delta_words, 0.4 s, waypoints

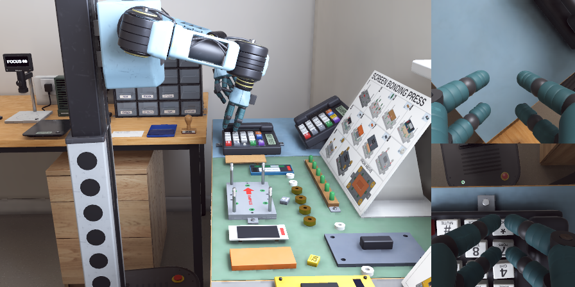R 43 436 1446, -31 95 0, 0 0 100, 2, tips 19 -9 131, 19 9 131, -19 10 131, -19 -9 131. L 51 389 1651, 24 95 -20, -64 0 -77, 25, tips 19 20 131, 19 -21 131, -19 -21 131, -19 20 131. Base. Camera 501, -1 33 95, 100 2 0

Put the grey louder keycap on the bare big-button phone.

R right 7 up 32 near 30 cw 2 tipleft 1 open 28t500486500i500515501m500514500r500486500 L down 1t500500501i500500500m500501499r500500500
